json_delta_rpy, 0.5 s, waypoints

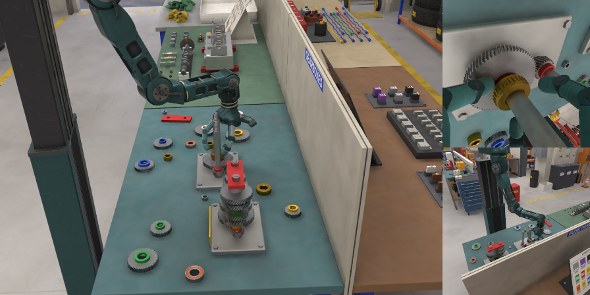R 390 91 75, -37 -43 -82, -54 -62 57, 61, tips 0 -39 152, 34 19 152, -34 20 153. Base. Camera 201 -1336 914, 12 86 -50, 99 -16 -4

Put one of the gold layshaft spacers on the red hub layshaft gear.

{"arm": {"position": {"x": 18.9, "y": 29.7, "z": 25.9}, "rotation": {"roll": 5.7, "pitch": -3.5, "yaw": 4.1}, "grip": 0.30, "thumb": {"thumb_x": 0.0, "thumb_y": 8.9, "thumb_z": 1.1}, "index": {"index_x": -8.3, "index_y": -4.5, "index_z": 0.3}, "middle": {"middle_x": 9.0, "middle_y": -5.3, "middle_z": 0.0}}, "base": {"forward": 0.1, "left": 0.0, "turn_left": 0.0}}
